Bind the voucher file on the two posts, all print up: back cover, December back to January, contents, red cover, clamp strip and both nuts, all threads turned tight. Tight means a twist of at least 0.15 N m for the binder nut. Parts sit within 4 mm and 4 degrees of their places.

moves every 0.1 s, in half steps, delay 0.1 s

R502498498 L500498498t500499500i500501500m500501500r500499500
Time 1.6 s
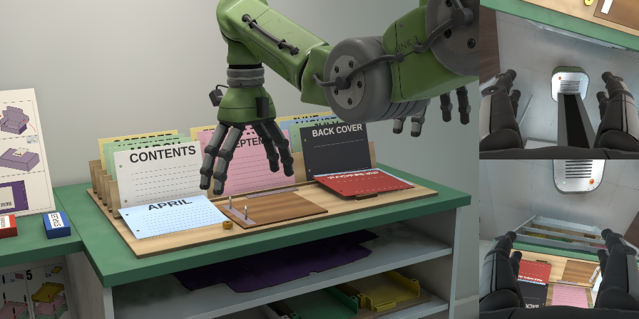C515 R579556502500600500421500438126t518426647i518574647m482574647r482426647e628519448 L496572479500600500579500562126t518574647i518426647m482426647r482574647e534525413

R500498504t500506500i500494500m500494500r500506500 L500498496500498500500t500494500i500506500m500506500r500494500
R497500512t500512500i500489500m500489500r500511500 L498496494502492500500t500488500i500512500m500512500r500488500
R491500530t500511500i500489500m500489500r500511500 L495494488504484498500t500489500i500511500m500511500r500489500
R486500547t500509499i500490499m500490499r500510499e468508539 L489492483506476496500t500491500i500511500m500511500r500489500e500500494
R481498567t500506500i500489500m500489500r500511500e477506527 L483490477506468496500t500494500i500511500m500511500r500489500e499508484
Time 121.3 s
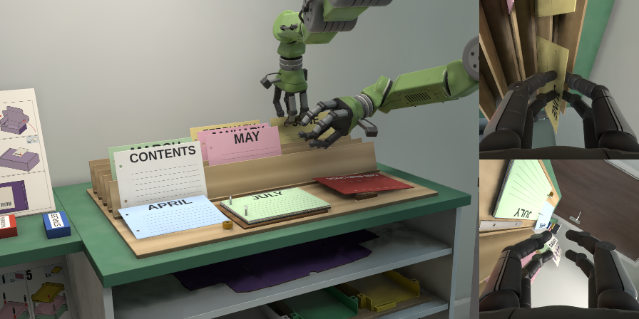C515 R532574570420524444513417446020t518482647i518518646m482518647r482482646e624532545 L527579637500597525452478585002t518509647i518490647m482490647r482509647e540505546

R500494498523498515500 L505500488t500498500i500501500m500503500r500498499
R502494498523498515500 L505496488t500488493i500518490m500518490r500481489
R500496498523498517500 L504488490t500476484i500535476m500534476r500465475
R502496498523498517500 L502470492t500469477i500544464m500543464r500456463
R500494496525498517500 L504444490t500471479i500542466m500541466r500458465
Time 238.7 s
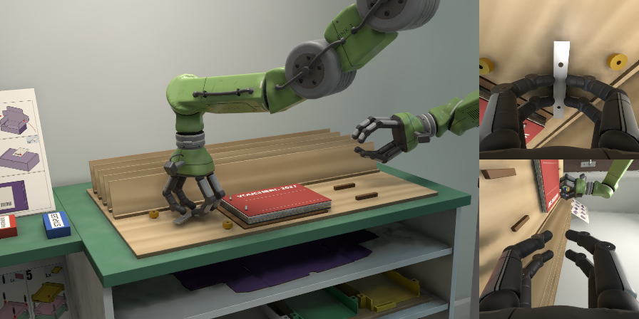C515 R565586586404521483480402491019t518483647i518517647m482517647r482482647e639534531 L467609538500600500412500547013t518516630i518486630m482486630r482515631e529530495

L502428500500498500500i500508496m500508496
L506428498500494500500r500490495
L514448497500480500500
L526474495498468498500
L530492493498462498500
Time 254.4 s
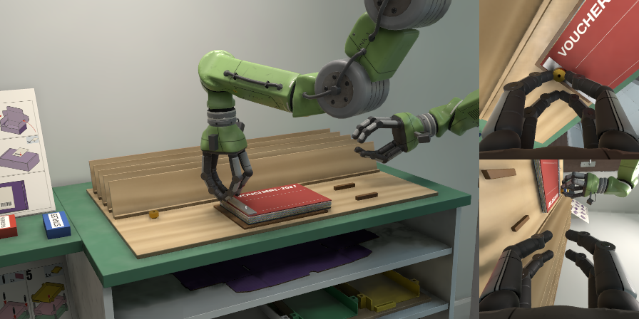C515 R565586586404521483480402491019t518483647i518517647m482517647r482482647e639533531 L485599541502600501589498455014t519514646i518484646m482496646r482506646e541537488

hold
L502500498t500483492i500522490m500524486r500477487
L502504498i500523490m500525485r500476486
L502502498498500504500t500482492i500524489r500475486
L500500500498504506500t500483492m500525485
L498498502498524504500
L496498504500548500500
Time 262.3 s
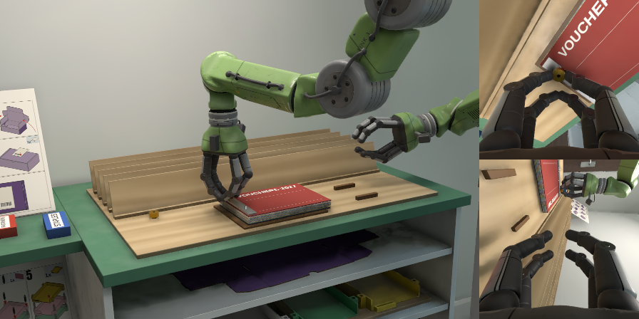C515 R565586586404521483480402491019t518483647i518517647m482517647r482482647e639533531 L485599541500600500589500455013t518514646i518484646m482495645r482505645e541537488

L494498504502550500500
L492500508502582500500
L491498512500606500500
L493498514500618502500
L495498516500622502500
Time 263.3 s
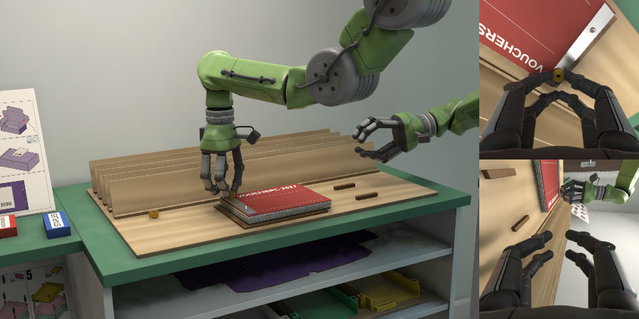C515 R565586586404521483480402491019t518483647i518517647m482517647r482482647e639533531 L483599547500600500443499418013t519513646i518484646m482495645r482505645e537533493

L518498507500622498500
L520498503500620500500
L522498499502620500500
L520498495500622500500i501525489
L520500491500622500500i501525489
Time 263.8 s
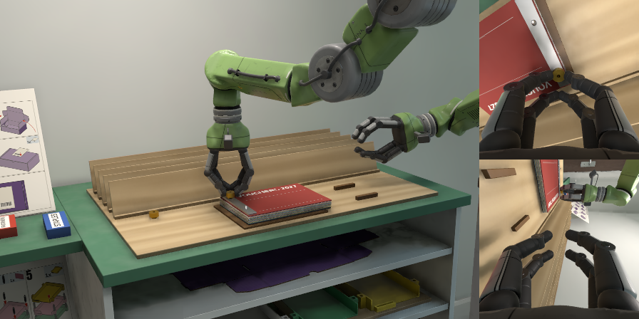C515 R565586586404521483480402492019t518483647i518517647m482517647r482482647e639533531 L487599549500600500401500511013t518513646i518484646m482495645r482505645e539531492

L519500487500620500500i501525489
L517498483500620500500i501524488
L513498481500622500500i501524488
L509500478500622500500i502524488
L505498478498620500500i502524488e506484490
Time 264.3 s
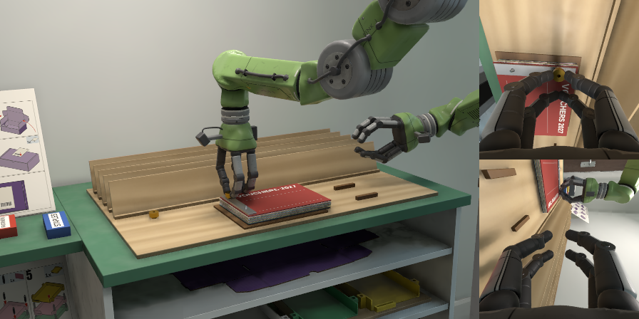C515 R565586586404521483480402492019t518483647i518517647m482517647r482482647e639533531 L491599547500600500463500593013t519514646i518484646m482495645r482505645e542530489

L501498478498620500500i502524489e504482492
L497498478500622500500i502524489e504484492
L493498480500620500500i502524489
L489498481500620500500t499482491i502524489
L487498485500618500500i502524489
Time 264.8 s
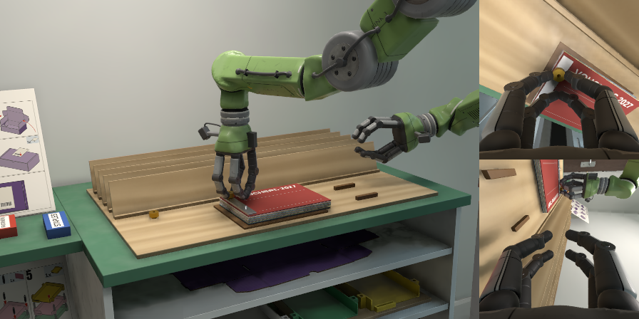C515 R565586586404521483480402491019t518483647i518517647m482517647r482482647e639533531 L490599542500600500563500578013t519514646i518484646m482495645r482505645e543526487

L486498489500598500500i502524489
L490498494500572500500t500486494i502519492m500518491r500482491
L494496496500540502500t500495498i501507498m500506497r500494497
L498496498500510502500t500501500i500499500m500499500r500501500
L504496498500478500500t500501500m500499500r500501500
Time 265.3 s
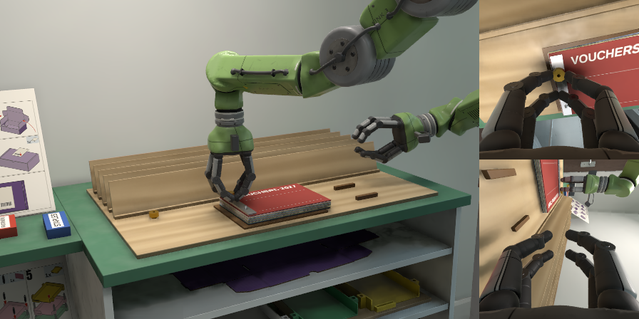C515 R565586586404521483480402491019t518483647i518517647m482517647r482482647e639533531 L488599540500600500597500523015t518515647i518484647m482494646r482506646e542524487

L508496500500450500500t500501500i500498500m500499500r500501500
L512498505500416500500t500501500i500498500m500498500r500502500
L514498509500392500500t500505500i500495500m500493500r500507500
L513498513500380500500t501507499i500495500m500488500r500512500
L511500515500378500500t501506499i500497500r500511500
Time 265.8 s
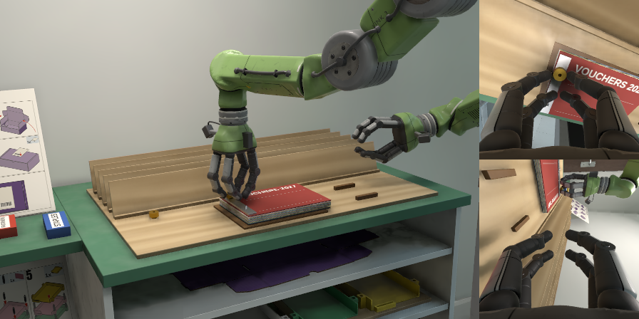C515 R565586586404521483480402491019t518483647i518517647m482517647r482482647e639533531 L490599541500600500572500570022t518519647i518481647m482490646r482509646e543526487

L507500516500378500500t500501500i500501500
L503500518500378500500t500498501m500496501r500504501
L499498518500378502500i500501500
L495498516500378500500t500498500
L491498514500378500500
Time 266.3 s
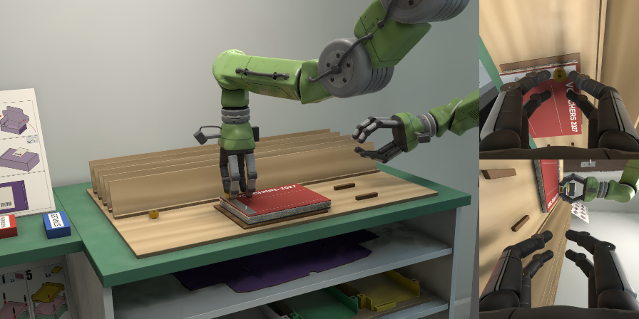C515 R565586586404521483480402491019t518483647i518517647m482517647r482482647e639533531 L491599546500600499462501593026t518522647i518479647m482479647r482521647e542529489

L487498511500378500500
L486500509500378502500
L484498505500378502500
L482498501500378500500
L482498497502378500500
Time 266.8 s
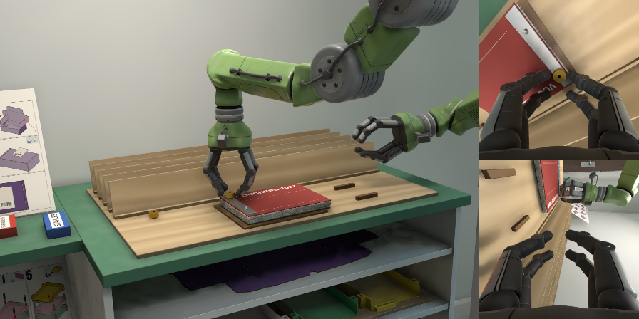C515 R565586586404521483480402491019t518483647i518517647m482517647r482482647e639533531 L487599549500600499402500521026t518521647i518479647m482479647r482521647e539532492

L482498493500378500500e492500504
L485500489500378500500
L487498487500378500500
L491498484500378500500
L493498482500378500500
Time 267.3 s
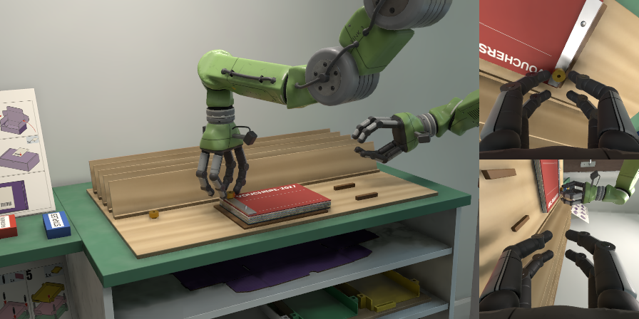C515 R565586586404521483480402491019t518483647i518517647m482517647r482482647e639533531 L483599547500600500444500417026t518521647i518479647m482479647r482521647e537533493

L497500480500378500500
L501500480500378500500
L507500480500378500500
L511498483500378500500
L513498485500382500500t500497500i500503500m500504500r500496500
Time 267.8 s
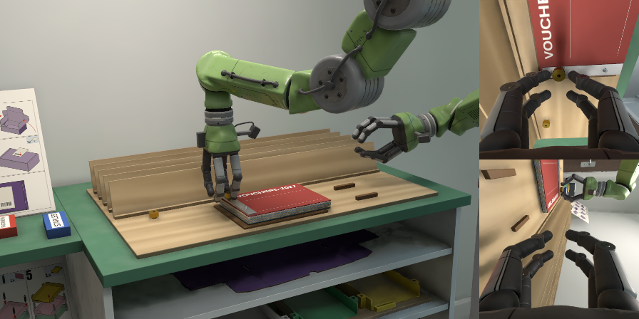C515 R565586586404521483480402491019t518483647i518517647m482517647r482482647e639533531 L483599543500600500547500412026t518521647i518479647m482479647r482521647e539536490

L511498488500402500500t500494500i500505500m500506500r500494500
L508500492500428500500i500505500r500494500
L506498496500460500500t500494500i500505500m500506500r500494500
Lt500499500i500505500m500506500r500494500
Li500501499m500506499r500494499
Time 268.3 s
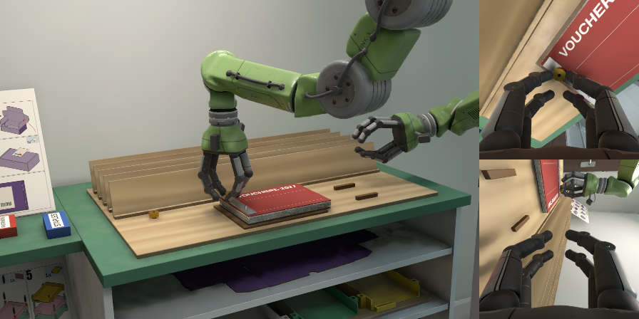C515 R565586586404521483480402491019t518483647i518517647m482517647r482482647e639533531 L485599540500600500591500458016t518516647i518483647m482486647r482514647e541537488

L502500498500500500500t500500499m500506499r500494499
L502500498i500500499m500506500r500494500
Lr500495500
Lt500498499i500502499m500501499r500499499
L500500498500504500500t500491497i500512496m500510495r500490495
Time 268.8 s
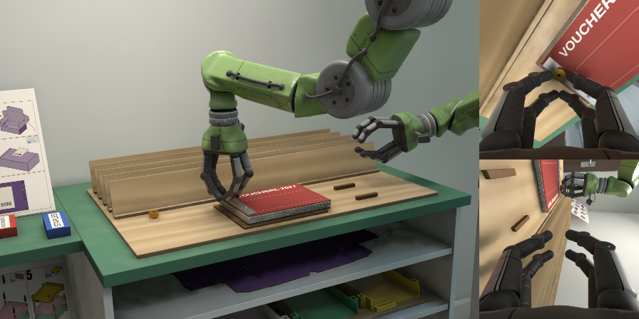C515 R565586586404521483480402491019t518483647i518517647m482517647r482482647e639533531 L485599540500600500591500459018t518516647i518483647m482493647r482507647e541537488

L500502500t500485494i500521491m500519489r500481489
L500502500500504500500t500481492i500526488m500524486r500476486
hold
Li500525488
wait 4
L500500498500504500500
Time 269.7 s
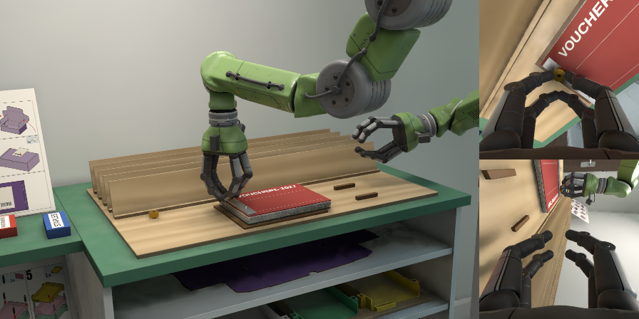C515 R565586586404521483480402491019t518483647i518517647m482517647r482482647e639533531 L485599541500600500590500456013t518514646i518485646m482495645r482505645e541537488

L498500500500524500500
L494500504500550500500
L492500508500582502500
L489500512500606502500
L491500516500618500500
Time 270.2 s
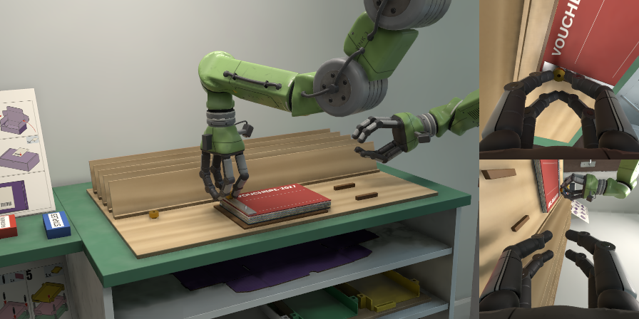C515 R565586586404521483480402491019t518483647i518517647m482517647r482482647e639533531 L483599542500600500563500423013t518514646i518485646m482495645r482505645e540537489

L495500516500620500500
L501500518500622500500
L505500516500622500500e496484510
L509500516500622500500
L513500515500622500500
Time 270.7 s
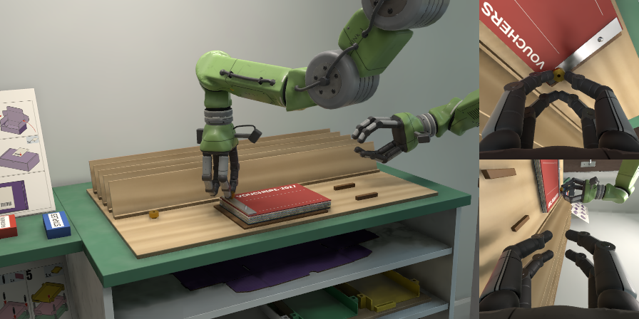C515 R565586586404521483480402492019t518483647i518517647m482517647r482482647e639533531 L482599546500600500463500407013t518514646i518485646m482495645r482505645e537534492

L515500511502622500500
L518498507502620500500
L520500503500620500500
L520500501500622500500
L520500495500622500500
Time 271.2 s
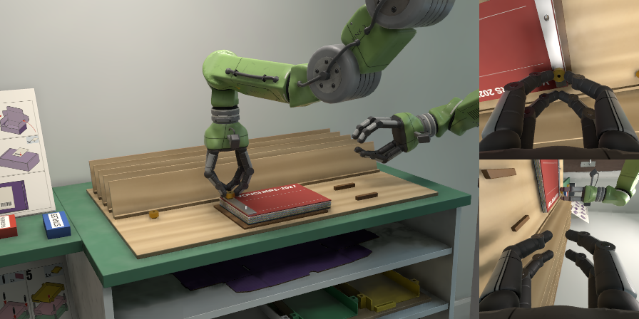C515 R565586586404521483480402492019t518483647i518517647m482517647r482482647e639533531 L486599549500600500401500489013t518514646i518485646m482495645r482505645e538532493

L520500491500622500500
L519500487500622500500
L517500485500622500500
L513500481500620500500
L509500478500620500500e509484488
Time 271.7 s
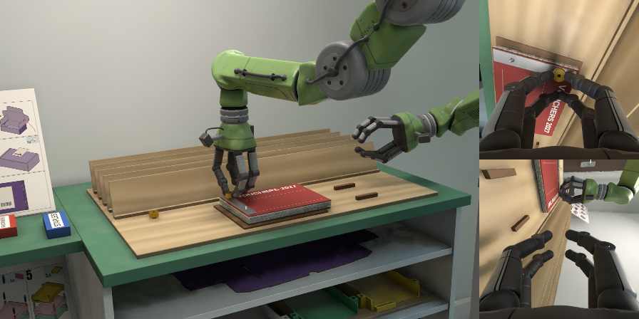C515 R566586586404521483480402492019t518483647i518517647m482517647r482482647e639533531 L490599548500600500435500576013t518514646i518485646m482495645r482505645e541530490

L503500478500622500500
L501500478500622500500
L497498478500620500500
L491500480500620500500
L487500481500622500500
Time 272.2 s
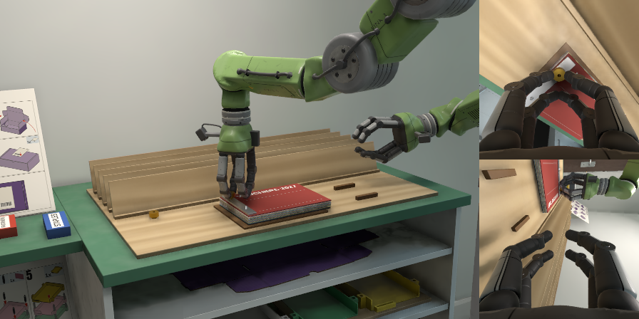C515 R566586586404521483480402491019t518483647i518517647m482517647r482482647e639533531 L491599543500600500545500589013t518514647i518485646m482495645r482505645e543527487

L487498485500618500500
L486498489498598500500
L488500493500572500500t500486494i500519492m500517491r500483491
L494498496500540500500t500495498i500507498m500506497r500494497
L498496498500510500500t500501500i500499500m500499500r500501500
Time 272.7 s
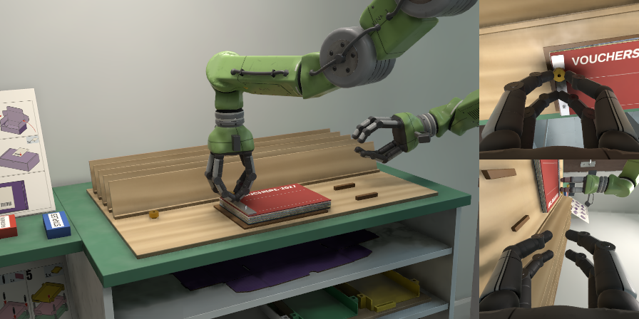C515 R565586586404521483480402491019t518483647i518517647m482517647r482482647e639533531 L488600540500600500597500526013t518514647i518485646m482495645r482505645e542525487

L504496500500478502500t500501500i500499500m500499500r500501500
L508498502500450502500t500501500i500498500m500499500r500501500
L512498505500418500500t500501500i500498500m500498500r500502500
L514498509500392500500t500505500i500495500m500493500r500507500
L513498513500380500500t500507499i500494500m500488500r500512500
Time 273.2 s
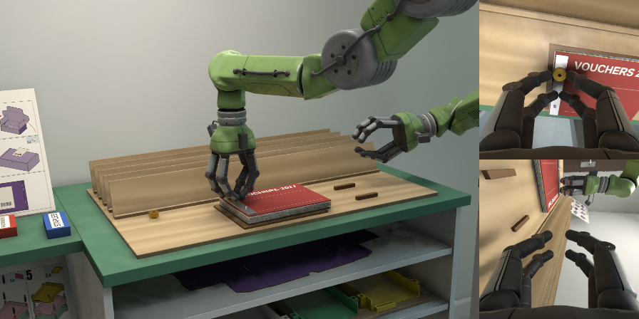C515 R565586586404521483480402491019t518483647i518517647m482517647r482482647e639533531 L489599541500600500579500561020t518518647i518482646m482492646r482508646e543526487

L509498514500378500500i500496500
L507498516500378500500t500501500i500499500m500493501r500508501
L503500516500378500500t500498500i500502500
L499500518500378500500t500497500i500502500
L495498516500378500500i500501500m500499500
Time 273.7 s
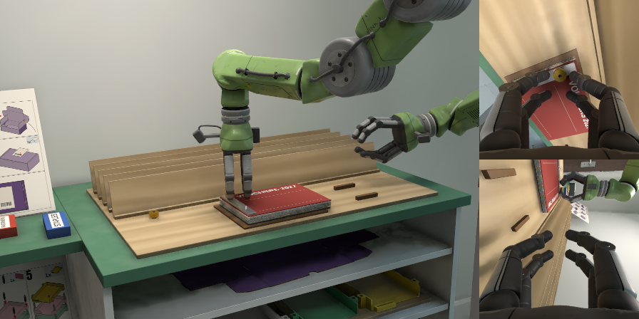C515 R565586586404521483480402491019t518483647i518517647m482517647r482482647e639533531 L491599545500600500483500599028t518522646i518478646m482480647r482520647e543529488

L491498514500378500500
L489500512500378500500
L486500509500378500500
L484498505500378502500e487500511
L482498501500378502500
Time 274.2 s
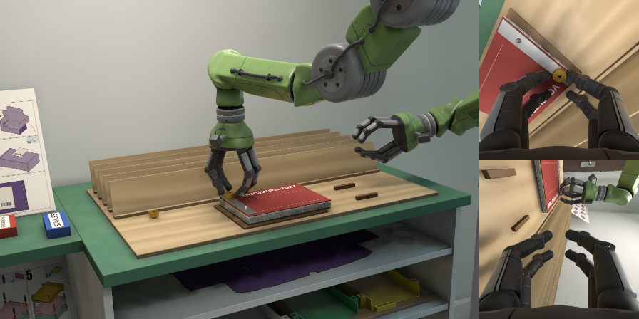C515 R565586586404521483480402491019t518483647i518517647m482517647r482482647e639533531 L488599549501600500409501542026t518521646i518479646m482479647r482521647e540531492

L484498497500378500500
L484498493500378500500
L485500489500378500500
L487498487500378500500
L489498483500378500500
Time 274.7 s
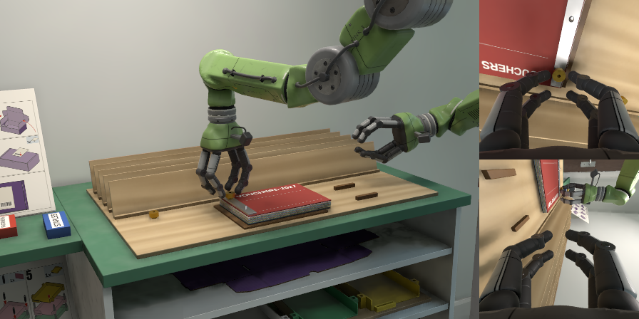C515 R565586586404521483480402491019t518483647i518517647m482517647r482482647e639533531 L483599548500600500427500431026t518521646i518479646m482479647r482521647e537532493

L493498482500378502500
L497500480500378502500
L503500480500378500500
L505498480500378500500
L509498480500378500500
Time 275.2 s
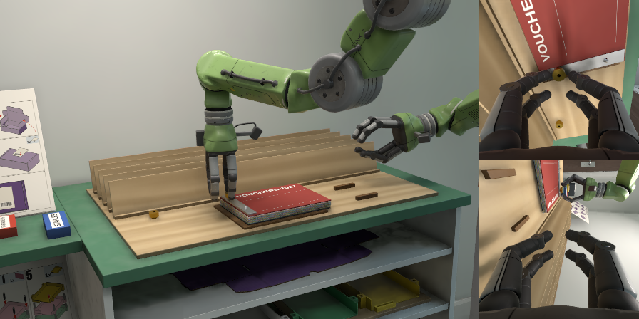C515 R565586586404521483480402491019t518483647i518517647m482517647r482482647e639533531 L482599543500600500526500404026t518521646i518479646m482479647r482521647e538535491

L513500485500382500500t500498500i500502500m500503500r500497500
L513500489500402500500t500496500i500505500m500505500r500495500
L510498492500428500500t500496500m500505500r500495500
L506498496500460500500t500496500i500505500m500505500r500495500
Lt500496500i500505500m500505500r500495500
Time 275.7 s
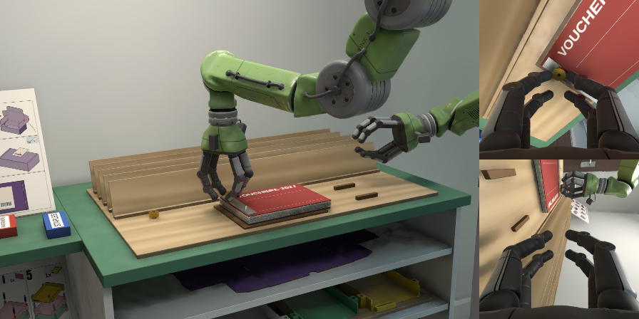C515 R565586586404521483480402491019t518483647i518517647m482517647r482482647e639533531 L484599541500600500588500452019t518517646i518482647m482483647r482517647e541537488

L500498498500498500500t500496500i500500499m500505500r500495500
L500498498t500501500m500505500r500494500
L500500498500502500500m500505500r500494500
L498502500500512500500m500505500r500494500
L498502502500520500500i500499501m500505500r500495500
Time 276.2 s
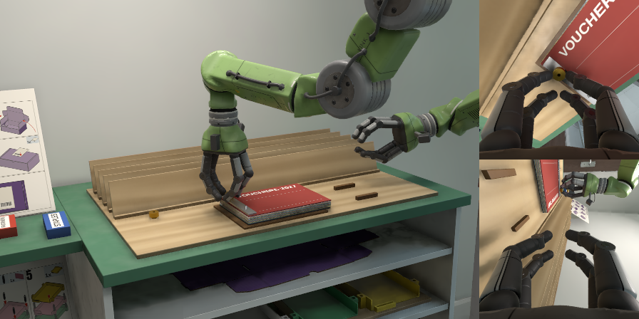C515 R565586586404521483480402491019t518483647i518517647m482517647r482482647e639533531 L485599540500600500591500458018t518517647i518482646m482490647r482509647e541538488

L498502502502526500500t500495498i500504499m500505497r500494497
L498502500502526500500t500488496i500515495m500514492r500486492
L498502500500518500500t500482493i500524490m500522487r500477486
Lt500483492i500524488m500524486r500477485
Lt500483492i500524489r500477486
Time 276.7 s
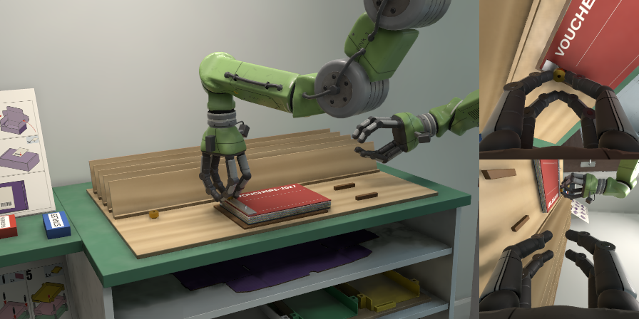C515 R566586586404521483480402491019t518483647i518517647m482517647r482482647e639533531 L484600541500600500581500441013t518514646i518485646m482494645r482504645e540537489

hold
L500498498
L500498498500502502500
L498498500500522502500
L494500504500550500500
L492500508500582500500
L491498512500606500500
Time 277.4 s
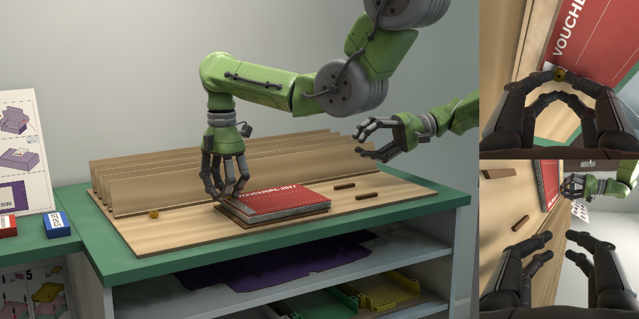C515 R566586586404521483480402491019t518483647i518517647m482517647r482482647e639533531 L483600542500600500570500429013t518514646i518485646m482494645r482504645e540537489

L495498516500618500500
L497500518500620500500
L501500516500620500500e491484512
L507498516502622500500
L511498515500622500500
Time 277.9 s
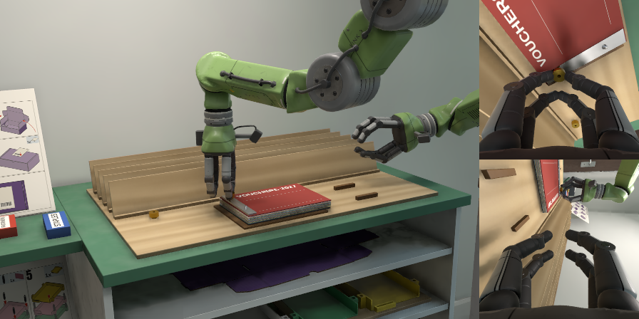C515 R565586586404521483480402491019t518483647i518517647m482517647r482482647e639533531 L482600546500600500478500402013t518514646i518485646m482494645r482504645e537534492

L513498513500620500500
L516500509500620500500
L518498505500620500500
L520498501500622500500
L520498497500622500500
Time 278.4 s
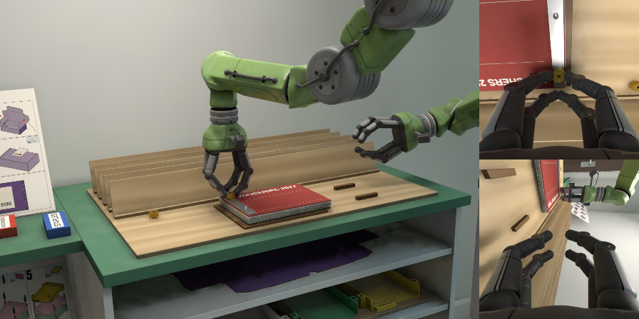C515 R565586586404521483480402492019t518483647i518517647m482517647r482482647e639533531 L485600549500600500404500472013t518514646i518485646m482494645r482504645e538532493

L518498493500620500500
L519498489500620498500
L517498487500620498500
L513500483500622500500
L509498480500622500500e511484486
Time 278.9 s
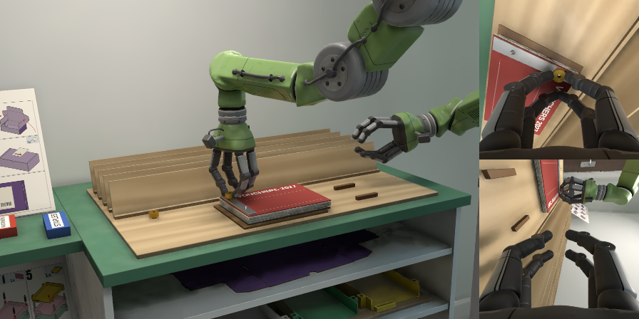C515 R565586586404521483480402492019t518483647i518517647m482517647r482482647e639533531 L490600548500600500430500571013t518514646i518485646m482494645r482504645e541531491

L507498478500620500500
L503498478500620500500
L497500478500620500500
L493498480500620500500
L491498482500616500500
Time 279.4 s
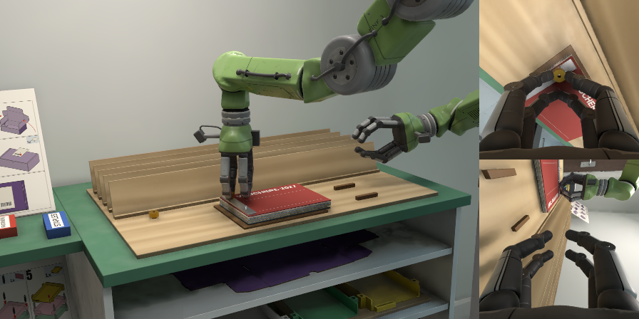C515 R566586586404521483480402492019t518483647i518517647m482517647r482482647e639533531 L491600544500600500529500596013t518514646i518485646m482494645r482504645e543528488

L489498485500598500500
L490498490500572500500t500487495i500518493m500518491r500482491
L494498494500540502500t500495498i500506498m500506497r500494497
L498496498500510502500t500501500i500499500m500499500r500501500
L502496500500476500500i500499500m500499500
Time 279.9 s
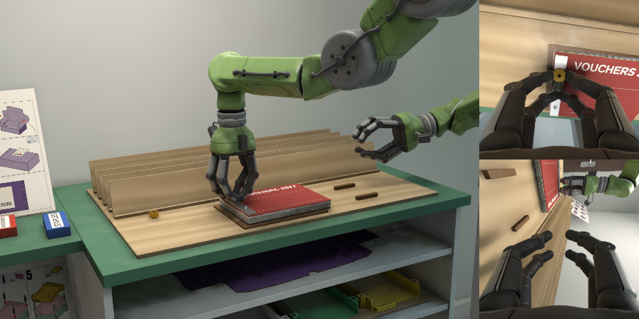C515 R566586586404521483480402492019t518483647i518517647m482517647r482482647e639533531 L489600541500600500586500550014t519515646i518485646m482494645r482505646e543526487

L506496502500448500500t500501500i500498500m500499500r500501500
L510498508500414500500t500501500i500498500m500498500r500502500
L509498512500392500500t500505500i500494500m500493500r500507500
L507498512500400500500t500506499i500496500m500489500r500513500
L506500508500426500500t500506500m500490501
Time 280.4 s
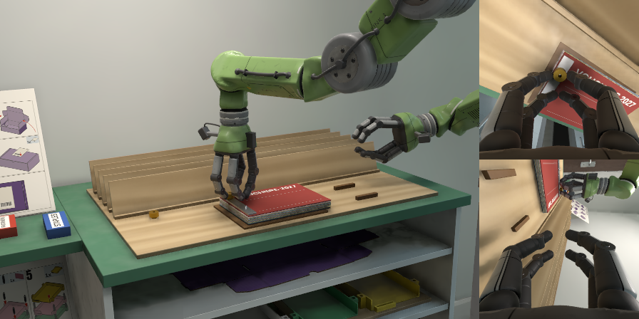C515 R566586586404521483480402491019t518483647i518517647m482517647r482482647e639533531 L490599542500600499548500588022t518519647i518481646m482490646r482509646e543527487

L504500504502458500500t500501500i500500501m500493501r500508501
Lt500497501
Lt500497500
Lm500499500r500501500
hold
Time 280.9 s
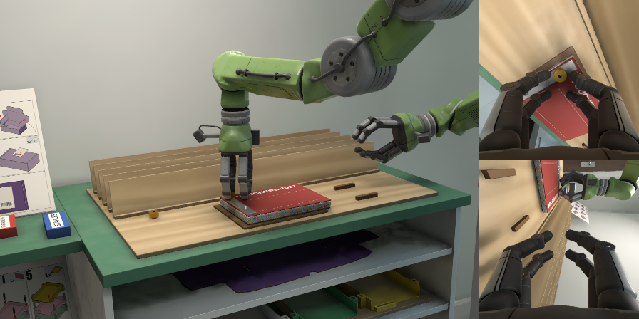C515 R565586586404521483480402491019t518483647i518517647m482517647r482482647e639533531 L491599544500600500515500599027t518522647i518479647m482480647r482520647e543528488

L502500500500504500500
L502502500500508500500t500497500i500504499m500503500r500497500
Lt500495500i500506499m500505500r500495500
Li500506500m500505500
Lt500495500i500505500m500505500r500495500
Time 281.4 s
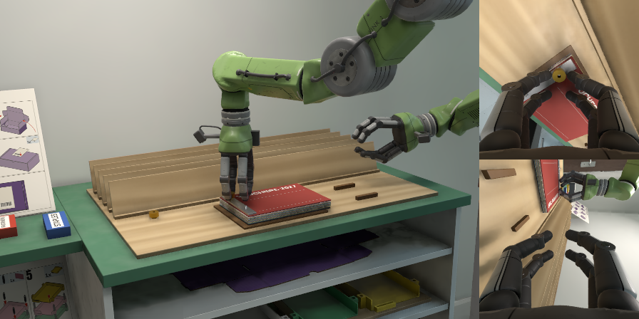C515 R565586586404521483480402491019t518483647i518517647m482517647r482482647e639533531 L491600544500600500518500598023t518519646i518481647m482481647r482519647e543528488

Lt500495500i500499500m500505500r500495500
Lt500501500m500505500r500495500
Lt500501500m500505500r500495500
Lm500505500r500495500
Lm500505500r500495500
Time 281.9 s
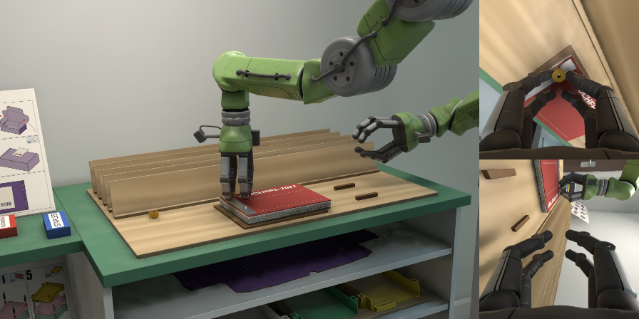C515 R565586586404521483480402491019t518483647i518517647m482517647r482482647e639533531 L491600544500600500518500598018t518516647i518482647m482488647r482512647e543528488

Lm500505500r500495500
Lt500495498i500506498m500505498r500495498
Lt500487495i500516494m500514493r500486493
Lt500481492i500525489m500523487r500477487
Lt500481492i500526488m500524486r500476486
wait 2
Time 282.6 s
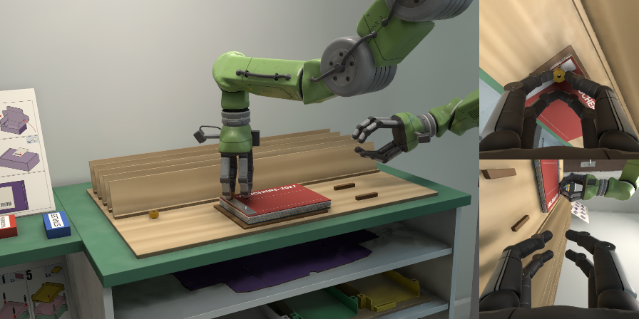C515 R565586586404521483480402492019t518483647i518517647m482517647r482482647e639533531 L491600544500600500518500598013t518514646i518485646m482495646r482505646e543528488

L500498494500518502500t500473486i500537479m500534476r500466476
L498498492500538502500t500467479i500544469m500541466r500459466
L497498488500564500500i500544469m500541465
L495498488500582500500t500466479i500544469r500459466
L493498488500592500500m500541466e498484500
